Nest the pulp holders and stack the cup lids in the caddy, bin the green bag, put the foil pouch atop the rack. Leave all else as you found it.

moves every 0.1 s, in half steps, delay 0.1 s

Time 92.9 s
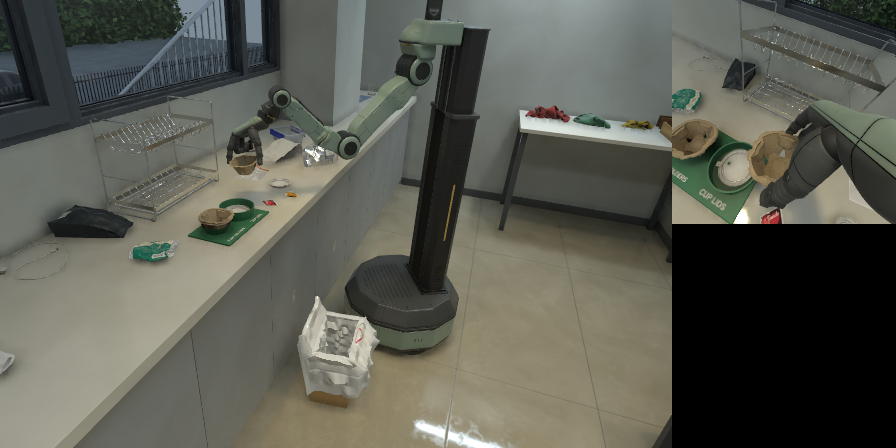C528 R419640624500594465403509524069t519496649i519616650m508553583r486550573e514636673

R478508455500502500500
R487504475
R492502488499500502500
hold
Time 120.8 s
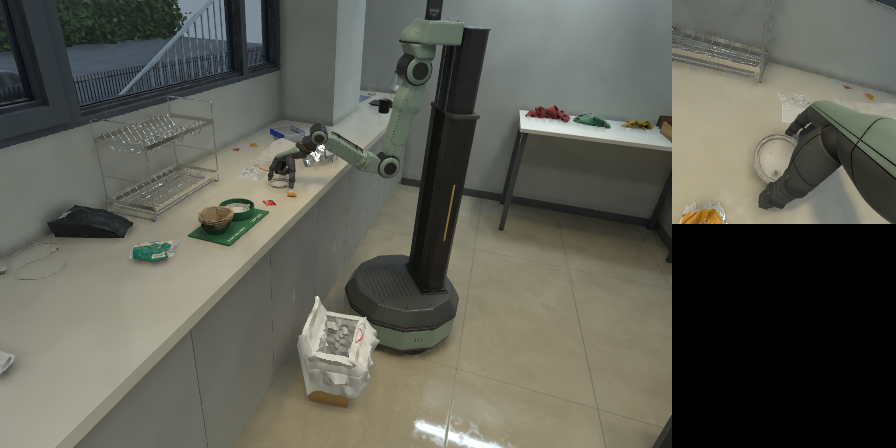C528 R447680678480594473419500559067t520496649i520612650m508552590r486549579e561665699

Rt499501500i500499500
Rt499503501i500496501m500500497r500500498
Rm500499496r500500496
Rt499505500i500494500
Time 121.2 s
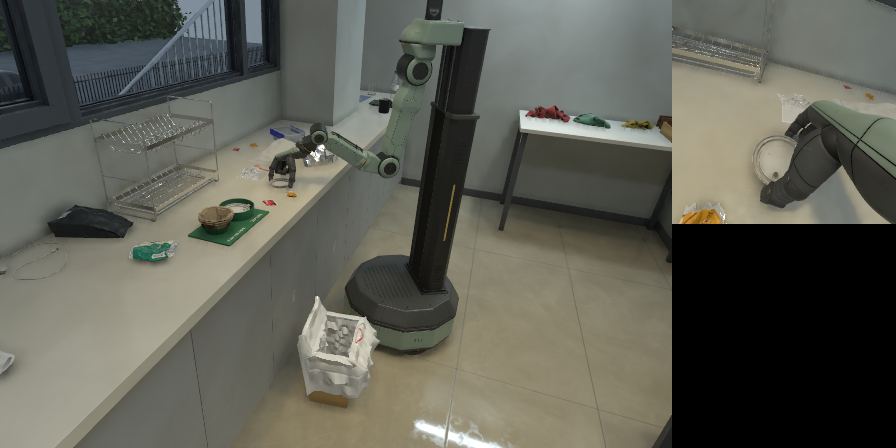C528 R447680678480594472419500559062t520500649i520609650m508552589r486549579e561665699

Rt499505500i500495500m500500497r500500497
Rm500501497r500501498
Rr500501498
hold
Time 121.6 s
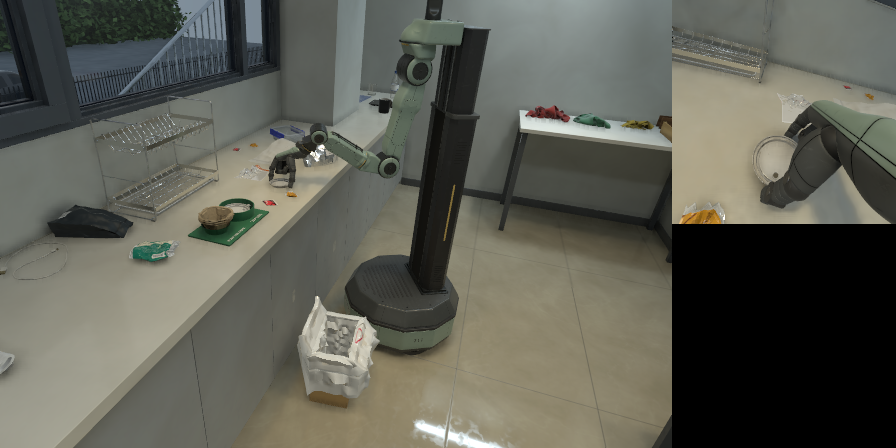C528 R447680678480594472419500559061t520500648i519608650m508553584r486549574e561665699

R500486500
R499454497
R495432478
R487428446
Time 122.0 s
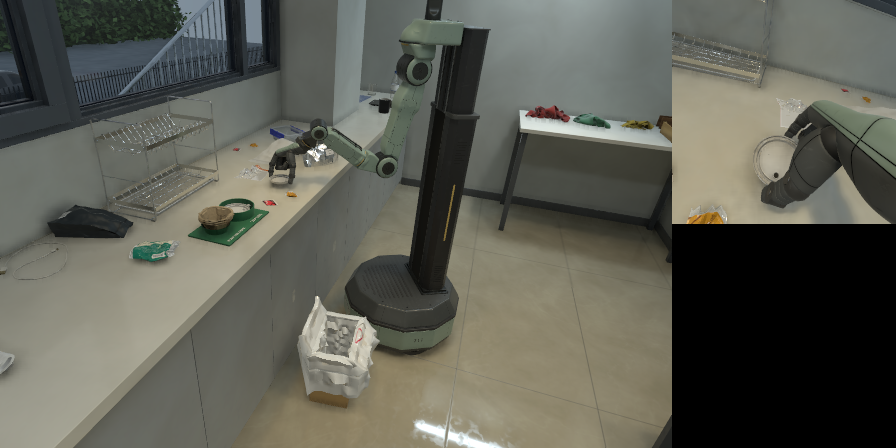C528 R447673677479594473419499559061t519500648i519608650m508553583r486550574e559664698

R481434421
R477442411
R477452406
R476464402
